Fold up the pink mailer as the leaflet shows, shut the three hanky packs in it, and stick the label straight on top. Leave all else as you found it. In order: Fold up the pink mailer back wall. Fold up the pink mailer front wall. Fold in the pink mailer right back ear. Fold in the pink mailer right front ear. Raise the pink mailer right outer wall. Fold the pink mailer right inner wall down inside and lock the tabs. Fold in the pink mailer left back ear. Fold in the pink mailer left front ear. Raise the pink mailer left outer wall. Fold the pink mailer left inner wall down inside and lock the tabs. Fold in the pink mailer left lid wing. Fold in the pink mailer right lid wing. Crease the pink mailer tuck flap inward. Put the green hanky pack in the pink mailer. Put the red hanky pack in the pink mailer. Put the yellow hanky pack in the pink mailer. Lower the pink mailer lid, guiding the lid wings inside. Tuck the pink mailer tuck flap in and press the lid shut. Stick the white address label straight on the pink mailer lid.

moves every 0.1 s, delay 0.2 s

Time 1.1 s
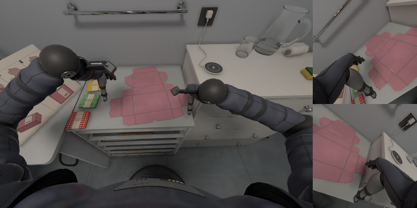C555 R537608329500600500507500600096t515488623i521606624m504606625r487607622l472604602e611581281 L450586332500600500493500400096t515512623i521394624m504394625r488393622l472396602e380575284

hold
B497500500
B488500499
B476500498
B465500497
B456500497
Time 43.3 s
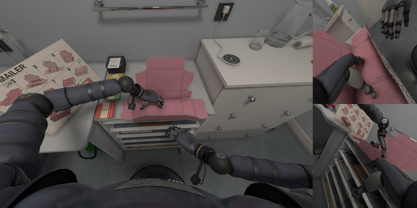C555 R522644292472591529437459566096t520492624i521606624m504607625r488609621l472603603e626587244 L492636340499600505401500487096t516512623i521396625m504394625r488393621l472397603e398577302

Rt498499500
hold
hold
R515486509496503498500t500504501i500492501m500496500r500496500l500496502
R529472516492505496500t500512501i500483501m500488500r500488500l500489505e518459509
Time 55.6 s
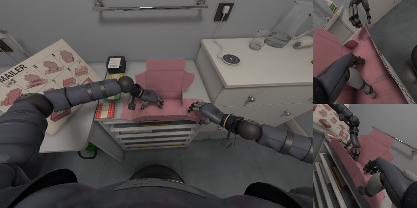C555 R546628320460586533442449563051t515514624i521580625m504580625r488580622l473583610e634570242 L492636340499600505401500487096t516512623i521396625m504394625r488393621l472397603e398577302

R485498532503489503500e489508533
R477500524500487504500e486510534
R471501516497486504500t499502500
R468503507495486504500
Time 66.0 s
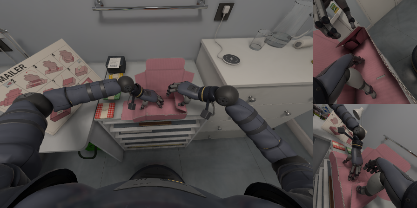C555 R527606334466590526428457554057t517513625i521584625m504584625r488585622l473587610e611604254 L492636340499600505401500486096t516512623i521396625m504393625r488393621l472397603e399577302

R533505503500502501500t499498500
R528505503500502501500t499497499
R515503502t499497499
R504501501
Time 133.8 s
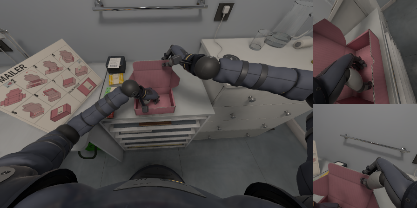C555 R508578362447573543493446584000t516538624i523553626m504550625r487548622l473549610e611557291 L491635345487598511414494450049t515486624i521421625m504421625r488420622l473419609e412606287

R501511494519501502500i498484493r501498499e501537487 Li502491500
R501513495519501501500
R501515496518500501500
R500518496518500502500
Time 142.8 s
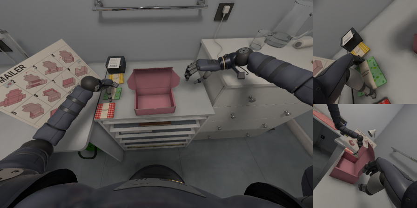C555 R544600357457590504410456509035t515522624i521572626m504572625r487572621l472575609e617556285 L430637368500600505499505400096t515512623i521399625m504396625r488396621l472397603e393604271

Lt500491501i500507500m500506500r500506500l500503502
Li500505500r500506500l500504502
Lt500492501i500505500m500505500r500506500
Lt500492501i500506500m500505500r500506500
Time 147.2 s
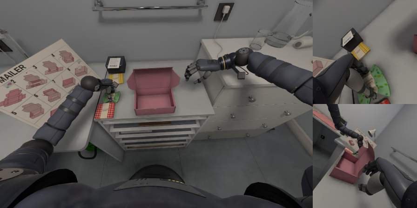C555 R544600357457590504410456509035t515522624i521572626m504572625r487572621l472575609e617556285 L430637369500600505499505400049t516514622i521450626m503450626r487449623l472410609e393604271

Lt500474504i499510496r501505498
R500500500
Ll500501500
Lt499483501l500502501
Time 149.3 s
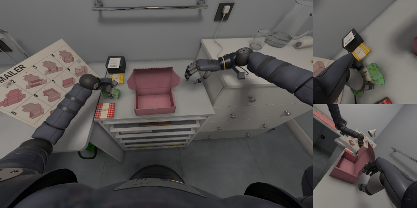C555 R544600357457590504410456509035t515522624i521572626m504572625r487572621l472575609e617556284 L430632368500600504499504400019t516491626i520458622m504455623r488455621l473413610e392602273

L500492500
hold
hold
L508497491501507502500
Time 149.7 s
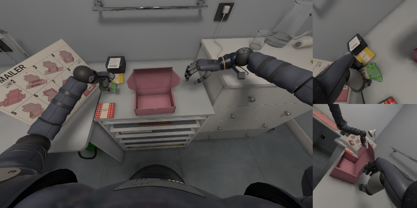C555 R544600357457590504410456509035t515522624i521572626m504572625r487572621l472575609e617556284 L430623368500600505499505400004t516477624i520458622m504458623r488455621l473413610e392601275

L515493482502515504500
L517492479502518504500
L517493479502518504500
L517493479502518504500
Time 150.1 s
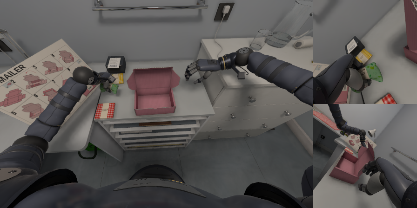C555 R544600357457590504410456509035t515522624i521572626m504572625r487572621l472575609e617556285 L435621363497600507481507402004t516477624i520458622m504458623r488455621l473413610e388599272

L518492480502518504500
L518493479502517504500
L518493479502517504500
L518493479502518504500
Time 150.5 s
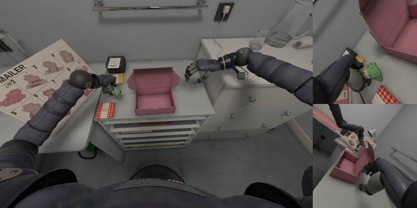C555 R544600357457590504410456509035t515522624i521572626m504572625r487572621l472575609e617556284 L441618355493599512458508409004t516477624i520458622m504458623r488455621l473413610e384597269

L519492479502518504500
L520492478501518504500
L520492478501518504500
L520493478502517504500
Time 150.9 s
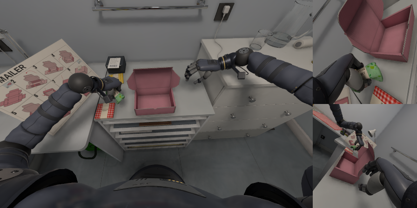C555 R544600357457590504410456509035t515522624i521572626m504572625r487572621l472575609e617556284 L450615345490598517435507424004t516477624i520458622m504458623r488455621l473413610e382594268

L521492478502517504500
L524492483502518504500
L527493489502518504500
L530494497502518504500
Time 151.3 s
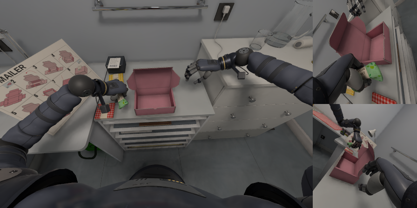C555 R544600357457590504410456509035t515522624i521572626m504572625r487572621l472575609e617556285 L459612336489597523417504444004t516477624i520458622m504458623r488455621l473413610e382593271

L531495505502517504500
L531498514501516504500
L532503521501513503500
L534514522501508501500
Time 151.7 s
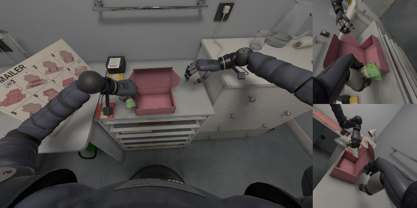C555 R544600357457590504410456509035t515522624i521572626m504572625r487572621l472575609e617556284 L472609336490595529405500468004t516477624i520458622m504458623r488455621l473413610e392594283

L536524520
L538529515
L539531510
L539532508
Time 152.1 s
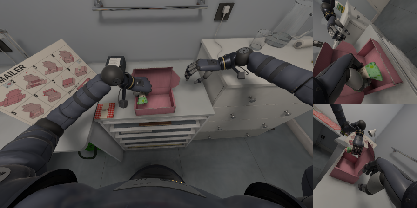C555 R544600357457590504410456509035t515522624i521572626m504572625r487572621l472575609e617556284 L487617345491595530402498478004t516477624i520458622m504458623r488455621l472413610e406599291

L536532508
L522528508
L506522507
L498513504
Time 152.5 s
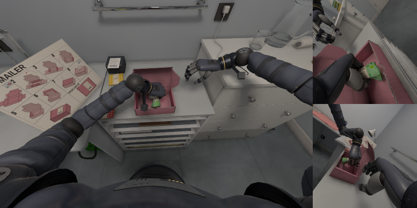C555 R544600357457590504410456509035t515522624i521572626m504572625r487572621l472575609e617556284 L503630349491595530402498479004t516477624i520458622m504458623r488455621l472412610e419604292

hold
hold
hold
Li500503499m500499500r500499500
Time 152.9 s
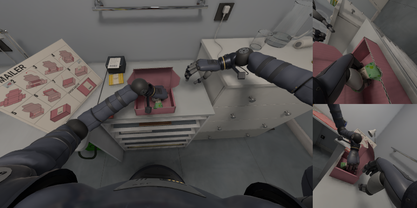C555 R544600357457590504410456509035t515522624i521572626m504572625r487572621l472575609e617556284 L504635351491595531402498478004t516477624i520458622m504458623r488455621l472412610e419605292

Lt500504502i501488505m499485505r499490503l501497499
Lt500519503i502458507m498457507r497461505l500492497
Lt500531500i503442502m500441502r496447501l499488495
Lt500526497i499452497m501455498r500455498l500491496
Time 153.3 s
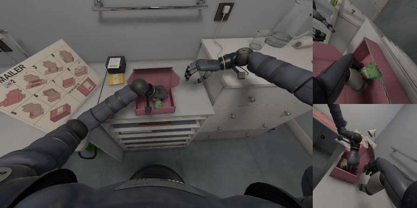C555 R544600357457590504410456509035t515522624i521572626m504572625r487572621l472575609e617556284 L504635351491595531402498478016t515482625i521450625m504450626r487449623l473410609e419605291

Lt500521494i498467492r502467493l501494497
Lt500509497i498485495m500491497r502486496l501497498
Lt500502499i500495498r501495499l500494497
Lt500498501m500497499r501502501
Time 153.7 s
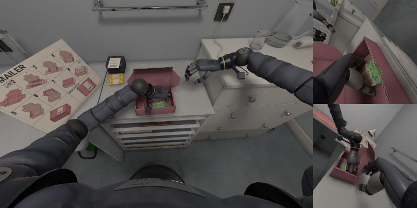C555 R544600357457590504410456509035t515522624i521572626m504572625r487572621l472575609e617556284 L504635351491595531402498478096t515513622i521396625m504397626r487393622l473401605e419605291

Li500501500
hold
Li500497499
L500499499
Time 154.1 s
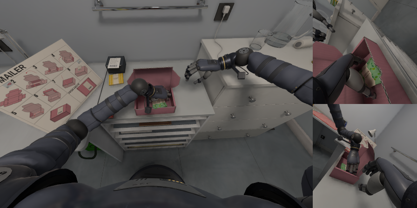C555 R544600357457590504410456509035t515522624i521572626m504572625r487572621l472575609e617556284 L504635351491595531402498478096t515513623i521398625m504394625r488393622l472396603e419605291

L500493497
L500485495
L499475492
L497468489
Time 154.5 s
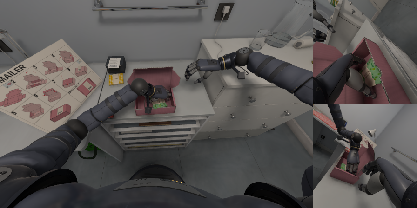C555 R544600357457590504410456509035t515522624i521572626m504572625r487572621l472575609e617556284 L504632349492595531402498478096t515513623i521396625m504394625r488393622l472396603e418605292

L495464485
L493464482500499500500
L484476482499493499500
L474490486498486497500
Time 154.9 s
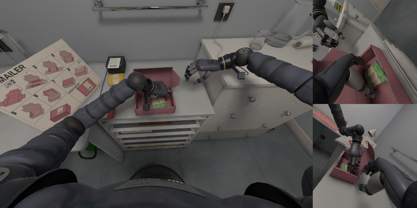C555 R544600357457590504410456509035t515522624i521572626m504572625r487572621l472575609e617556284 L502619344492595531402499478096t515513623i521396625m504394625r488393622l472396603e416601294

L469497487498483496500
L469497487498483496500
L469498487498483496500e481507478
L470499487498483497500
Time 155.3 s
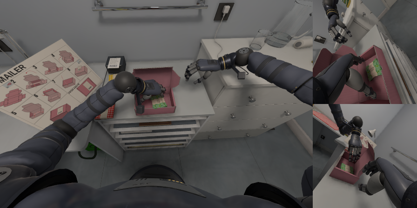C555 R544600357457590504410456509035t515522624i521572626m504572625r487572621l472575609e617556284 L491614338490596527409502459096t515513623i521396625m504394625r488393622l472396602e406603287

L470500487498483497500
L469502487498484496500
L469503487498484496500
L469503488498483497500
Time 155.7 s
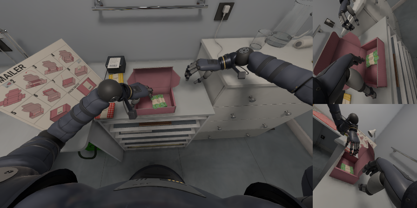C555 R544599357456590504410456509035t515522624i521572626m504572625r487572621l472575609e617556284 L477613332490597522423506436096t515513623i521396625m504394625r488393622l472396602e397604276

L469502492498483497500
L468502497498483497500
L468504503498483496500
L468507507498483496500
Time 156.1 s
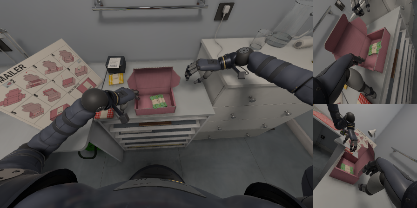C555 R544599357456590504410456509035t515522624i521572626m504572625r487572621l472575609e617556284 L463614327491598517442508419096t515513623i521396625m504394625r488393622l472396602e388603265

L469509508498483497500
L469509508498484497500
L469509508498484496500
L469509508498483496500
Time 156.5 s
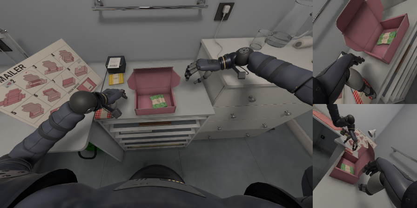C555 R544599357457590504410456509035t515522624i521572626m504572625r487572621l472575609e617556284 L450617330493599511465508407096t515513623i521396625m504394625r488393622l472396602e383601257

L469509508498483497500
L469509508498483497500
L469510508498483496500
L471509508499485497500
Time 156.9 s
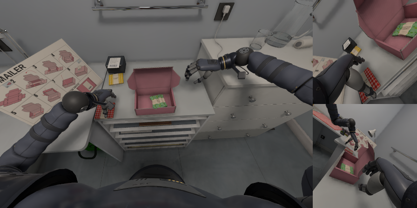C555 R544599357457590504410456509035t515522624i521572626m504572625r487572621l472575609e617556284 L436621334497600507491506401096t515513623i521396625m504394625r488393622l472396602e381600251

L482505505499491499500
L495502501
L500500500500499500500
hold
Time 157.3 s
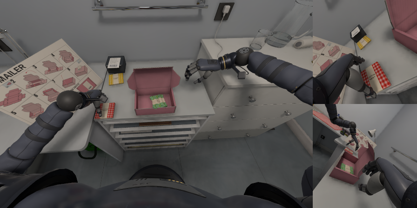C555 R544599357457590504410456509035t515522624i521572626m504572625r487572621l472575609e618556284 L426625336500600504509504400096t515513623i521396625m504394625r488393622l472396602e381600248

L500502500
L500515499500501500500
L500528499500502500500
L500528499
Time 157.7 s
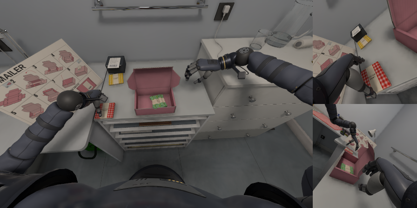C555 R544599357457590504410456509035t515522624i521572626m504572625r487572621l472575609e617556284 L426626336500600505509505401096t515513623i521396625m504394625r488393622l472396602e381601247

L500521500
L500511500
hold
hold
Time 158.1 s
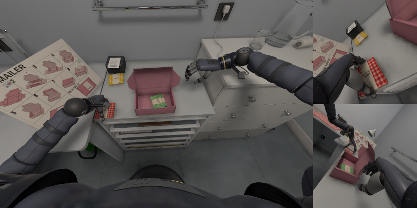C555 R544599357457590504410456509035t515522624i521572626m504572625r487572621l472575609e617556284 L426636336500600504508504400096t515513623i521396625m504394625r488393622l472396602e383603244

hold
Lt500495502i500505501m500505500r500505500l500504502
Li500505501
Lm500505500l500504502
Lt500493501m500505500r500504500l499505502
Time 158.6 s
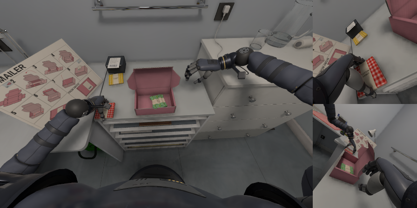C555 R544599357457590504410456509035t515522624i521572626m504572625r487572621l472575609e617556284 L426637336500600504508504400095t515510624i521401626m504398625r488397622l473401605e382603244

Lm500505500r500504500l499505502
Lt500494500i500495498m500505500r500504500l499505502
Lt500494500i500493498m500505500r500504500l500506501
Lm500505500r499504500l500504500
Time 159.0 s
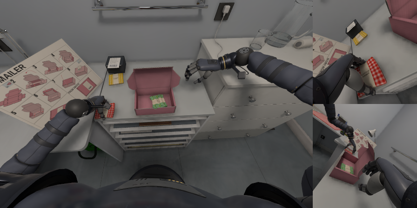C555 R544599357457590504410456509035t515522624i521572626m504572625r487572621l472575609e617556284 L426636336500600504508504400087t515505624i521404627m504403625r488402622l473410609e382603244

Lt499493500m500505500r499504500l500502500
Lt499493500m500505500r500504500l499498499
Lt499493500m500505500r500505500l499497498
Lt500492500m500505500l499496498
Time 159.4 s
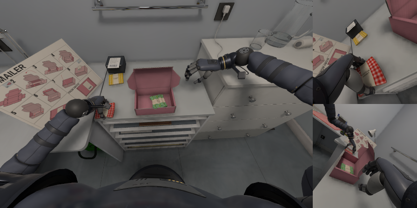C555 R544599357457590504410456509035t515522624i521572626m504572625r487572621l472575609e617556284 L426636336500600504508504400084t515502624i521399626m504405625r487405622l474418611e382603244

Lt500492500m500505500r500505500l499492498
Lt500492500m500505500r500505500
Lt499492501m500505500r500505500
Lt499492501m500505500r500505500
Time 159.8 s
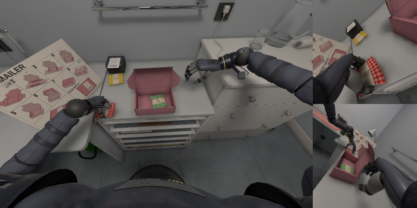C555 R544599357457590504410456509035t515522624i521572626m504572625r487572621l472575609e617556284 L426636336500600504508504400078t516496624i521399626m504409625r488409622l473412610e382603244

Lm500505500r500505500
Lt500495500m500505500r500505500
Lm501505500r500505500
Lm501505500r500505500
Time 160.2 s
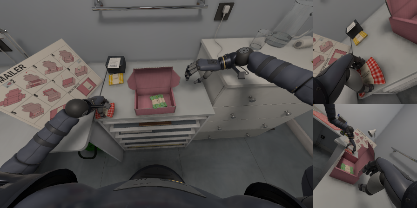C555 R544599357457590504410456509035t515522624i521572626m504572625r487572621l472575609e617556285 L426636336500600504508504400073t515494624i521399626m503412625r488413622l472410609e382603244

Lt499495500m501505500r500505500
Lt499499500m500505500r500505500
Lm500505500r500505500
Lm500505500r500505500
Lt499499500m500505500r500505500
Lm500505499r500505500
Lm500506499r500505500
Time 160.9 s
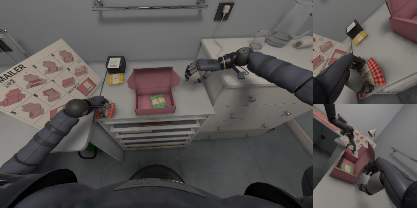C555 R544599357457590504410456509035t515522624i521572626m504572625r487572621l472575609e617556284 L426636336500600504508504400072t515496624i521398626m504418626r488419622l472410609e382603244

Lr500505500
Lm501505500r500505500
Lm501505500r500505500
Lr500505500
Lm500505500r500506500
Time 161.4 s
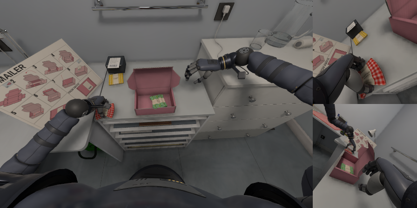C555 R544599357457590504410456509035t515522624i521572626m504572625r487572621l472575609e617556284 L426636336500600504508504400071t515496624i521398626m504422625r488423622l472410609e382603244

Lm500505500r500506499
Lm500505500r500506499
Lm500506499r500506499
Lt500498500
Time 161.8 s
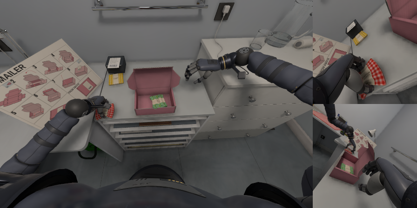C555 R544599357457590504410456509035t515522624i521572626m504572625r487572621l472575609e617556284 L426636336500600504508504400069t515496624i521398626m504425626r488427622l472410609e382603244

Lm500506499r500505500
Lm501505500r500505500
Lr500505500
Lm501505500r500506500
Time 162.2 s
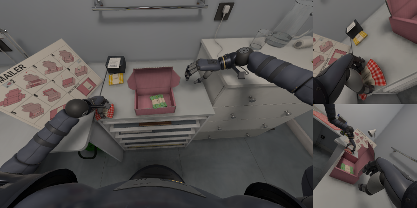C555 R544599357457590504410456509035t515522624i521572626m504572625r487572621l472575609e617556284 L426636336500600504508504400069t516498624i521398626m503429625r488430622l472410609e382603244

Lm500506499r500506499
Lr500507499
Lm500506499r500507499
Lm500506500
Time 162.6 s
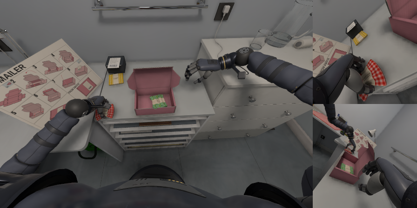C555 R544599357457590504410456509035t515522624i521572626m504572625r487572621l472575609e617556284 L426636336500600504508504400067t516498624i521398626m504432626r488434622l472410609e382603244

Lr500506500
Lm500506499r500506499
Lm501507499r500507499
Lm501507499r500508499
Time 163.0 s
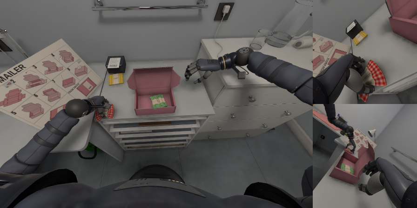C555 R544599357457590504410456509035t515522624i521572626m504572625r487572621l472575609e617556284 L426636336500600504508504400066t517498624i521398626m503436626r487437623l472410609e382603244

Lm501507499
Lt498494501i500499500m500502499r500489500
Lt498486501i500503501m500503498r500482499
Lt499479500i500506502m500505498
